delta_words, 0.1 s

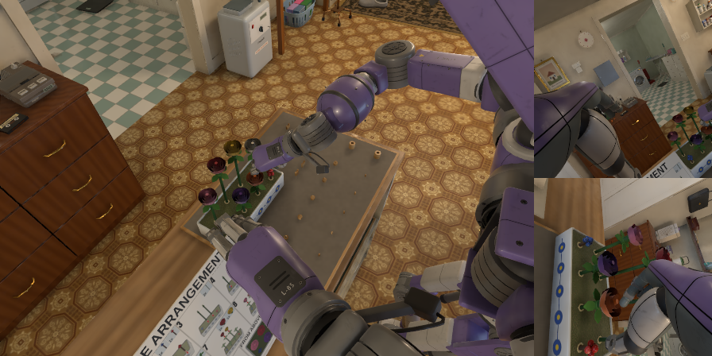R -52 735 612, -16 88 45, -96 -3 -28, 28, tips 15 15 124, 17 74 125, 6 43 74, -10 40 66. L -35 407 191, -23 88 42, 60 47 -65, 96, tips 15 12 123, 21 -106 124, 4 -106 125, -13 -107 122. Base. Camera 909, -5 78 62, 100 7 0

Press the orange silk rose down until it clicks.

R up 7 tipaway 0 open 2t500500500i498505500m500500500r500500500 L right 0
